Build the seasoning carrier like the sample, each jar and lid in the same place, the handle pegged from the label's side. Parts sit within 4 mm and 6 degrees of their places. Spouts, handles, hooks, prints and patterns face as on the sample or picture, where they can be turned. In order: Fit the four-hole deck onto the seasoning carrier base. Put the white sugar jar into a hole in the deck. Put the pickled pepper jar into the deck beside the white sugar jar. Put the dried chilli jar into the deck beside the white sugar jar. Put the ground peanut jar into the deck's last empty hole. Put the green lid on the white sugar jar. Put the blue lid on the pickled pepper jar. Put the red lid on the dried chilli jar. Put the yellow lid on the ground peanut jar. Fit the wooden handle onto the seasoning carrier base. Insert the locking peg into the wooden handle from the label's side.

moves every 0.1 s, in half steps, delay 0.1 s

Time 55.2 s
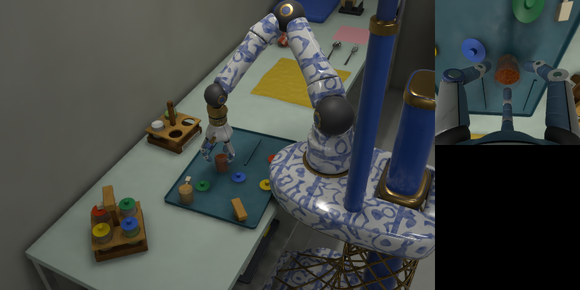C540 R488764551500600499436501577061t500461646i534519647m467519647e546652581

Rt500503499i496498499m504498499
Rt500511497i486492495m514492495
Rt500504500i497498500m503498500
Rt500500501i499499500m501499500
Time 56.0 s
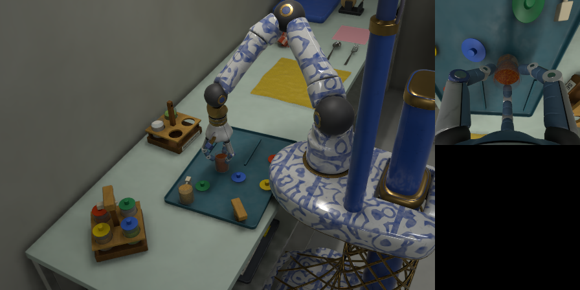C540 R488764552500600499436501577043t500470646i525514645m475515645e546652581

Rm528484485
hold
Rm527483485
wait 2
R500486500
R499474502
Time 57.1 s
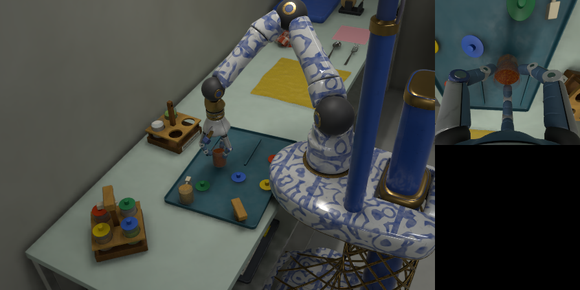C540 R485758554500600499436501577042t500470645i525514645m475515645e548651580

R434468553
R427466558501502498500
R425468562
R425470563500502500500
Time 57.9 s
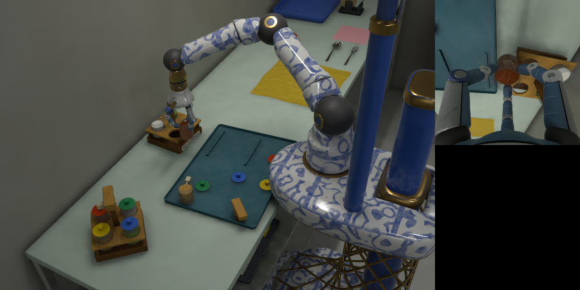C540 R453744581502600498438503578042t500470645i525514645m475515645e530665580

R460498532
R474508521
R488512510502502501500
R496512503
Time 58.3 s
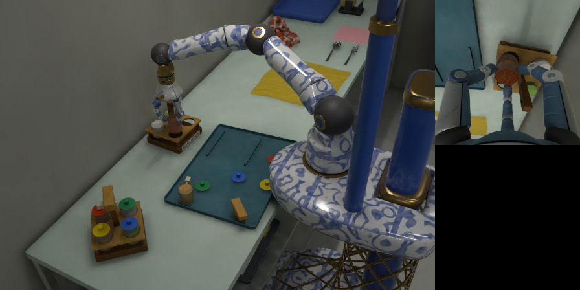C540 R446745587502600498438503578042t500470645i525514645m475515645e524670578

R501508498
R501504498i473485486
hold
hold
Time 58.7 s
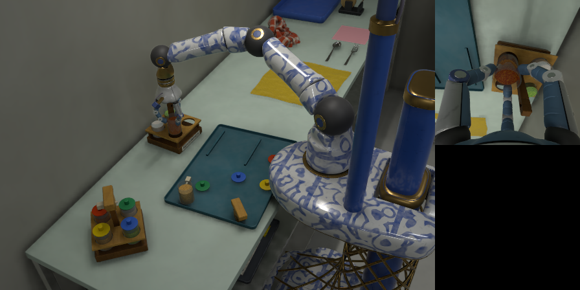C540 R445746587501600499438502579042t500470645i525514645m475515645e524671578

hold
R500508500
R500518500
R500522500
R500522500
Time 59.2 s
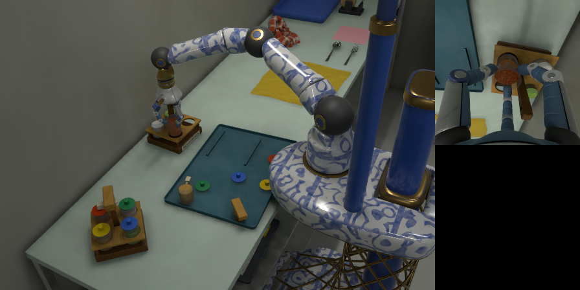C540 R445749587502600499438502579042t500470645i525514645m475515645e523672579

R500526500
R500530500
R500528500
R500520500
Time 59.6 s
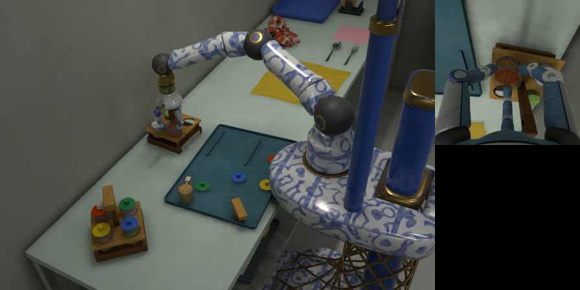C540 R445755587502600498438502579042t500470645i525514645m475515645e523675580

R500512500
hold
hold
R500500500
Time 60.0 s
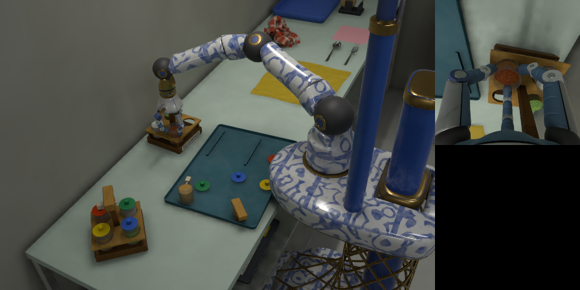C540 R445758587501600499438502579044t500469646i525515645m474515646e523676580

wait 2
Rt500517493i480488491m521486489
Rt500506498i493496498m508495497
Rt500499500i501500500m500501500
Rt500499500i501501500m499501500
Rt500499500i501501500m499501500
Rt500498500i501501500m499501500
Rt500496500i503502500m497501500
Rm497501500
Ri503502500m497502500
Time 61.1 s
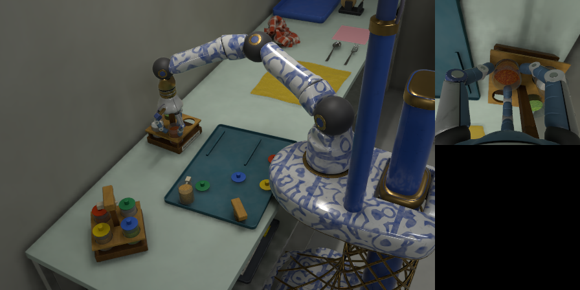C540 R445758587501600499438502579053t500464646i529517646m471517646e523676580

Ri503501501m497502501
Rt500499501i503501501
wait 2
R500482500t500498500i503502500m497501500
R501466498
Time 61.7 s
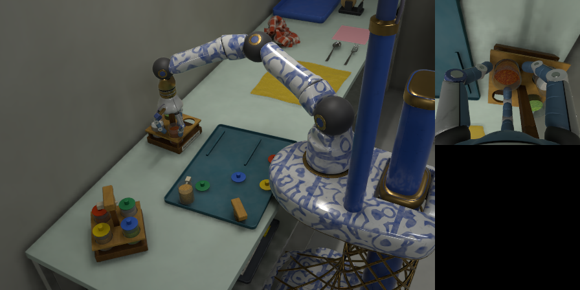C540 R445756587501600499438502579059t500462647i533519647m467519647e523675580

R502464496t500498500i502501500m498501500
R504470493500498500500
R506478474497494501500
R510484452496490503500
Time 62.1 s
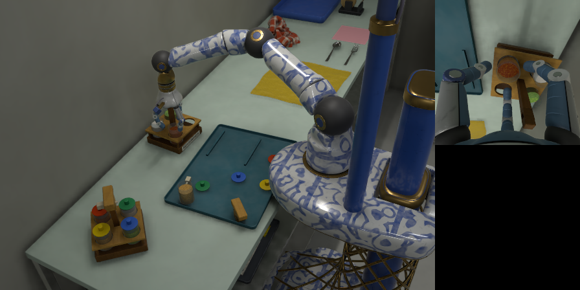C540 R446750584501600498437502577063t500460647i534520647m466520647e524671579

R516486430497484505500
R520490414497478505500
R521492403496474507500
R523494398496472509500
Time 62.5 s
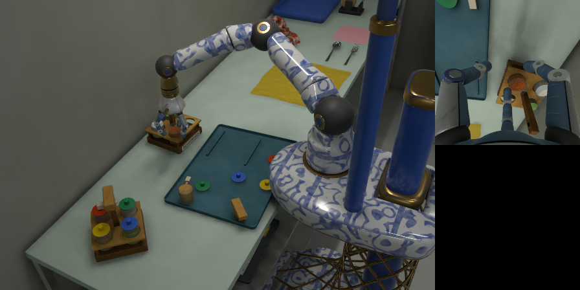C540 R449747566497600496425500567063t500460647i535520647m466520647e529664579

R524496396496472509500
R523498398496470509500
R523502398496470509500
R521502397497472510500
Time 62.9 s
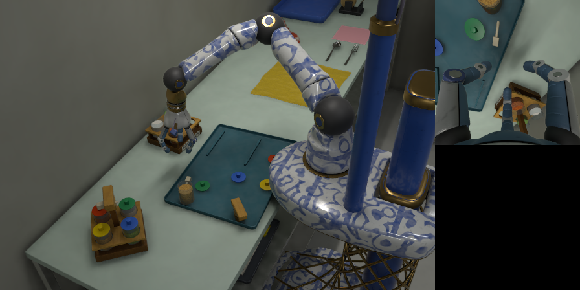C540 R454747543490599493413495548063t500460647i535520647m466520647e531659577

R520504399499472511500
R520508401498474508500e484494483
R518512413499480506500e479500483
R514512431499484506500
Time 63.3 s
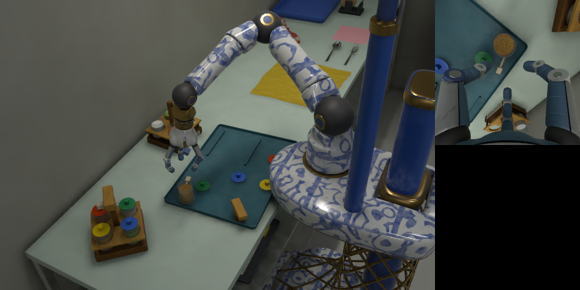C540 R458749524486599491406489533063t500460647i535520647m466520647e529657574

R507514454500490504500
R501518476499494502500
R499518493
R499514502
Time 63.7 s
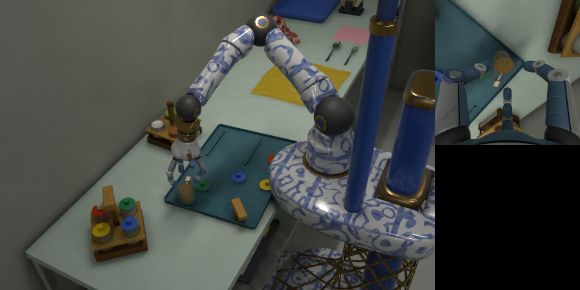C540 R459753515484598490404487526063t500460647i535520647m466520647e524658571

R501508503
hold
R500500500
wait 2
R500512500
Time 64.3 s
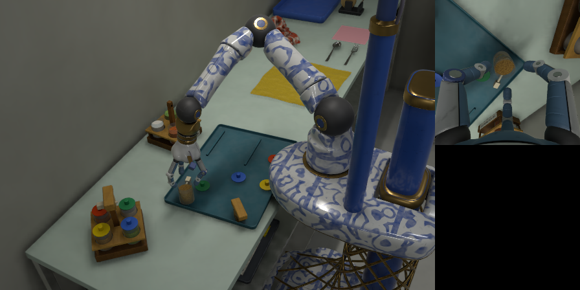C540 R459754515484598490404487526063t500460647i535520647m466520647e524658571

R500526500
R499532502
R500532500
R500530500
